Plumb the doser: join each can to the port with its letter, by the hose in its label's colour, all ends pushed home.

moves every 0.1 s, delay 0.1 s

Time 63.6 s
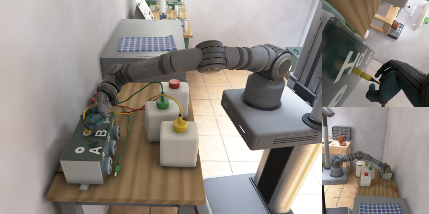C534 R437612394422538451550492414010t514523591i515556592m506536562e533569424

R524487520498501497500
R525481529496502494500
R520479536493504488500
R512480538491505484500
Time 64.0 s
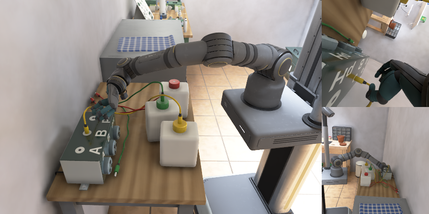C534 R445607401422540452548487413010t514523591i515556592m506536562e536563421

R504484538490507482500
R500486537490508481500
R498490535491509481500
R496492533491510481500
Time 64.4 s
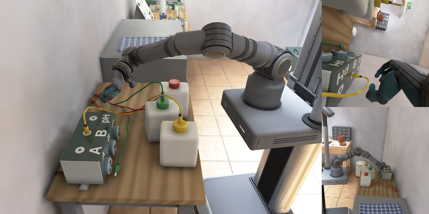C534 R448602414428551453535467412010t514523591i515556592m506536562e536557426

R494495532492512482500
R494496531492513483500
R494497530493514483500
R494499529494515483500
